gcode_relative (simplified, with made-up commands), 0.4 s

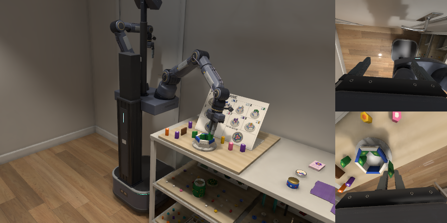R -160 -714 146, -17 6 -98, -40 -92 1, 17. L 268 267 400, 0 0 -100, 0 -100 0, 110. Base. Camera -1333 -1413 776, 70 62 -36, 67 -74 4

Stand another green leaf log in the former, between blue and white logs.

T1 G91 G1 X9.6 Y19.2 Z-6.8 A0.2 B0.1 C-4.8 S12.6
T2 G91 G1 X0.3 Y0.0 Z-0.1
